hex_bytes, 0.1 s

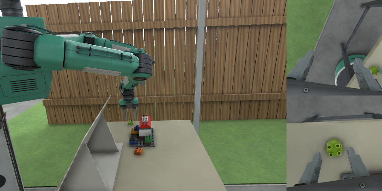R -100 474 1101, 1 100 0, 99 -1 12, 48. L -20 310 1335, 0 100 -1, 23 0 -97, 73. Base. Camera 521, -1 29 96, 100 4 0

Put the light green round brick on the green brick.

7FF7FF85280080080091180080080080080080056C800800800
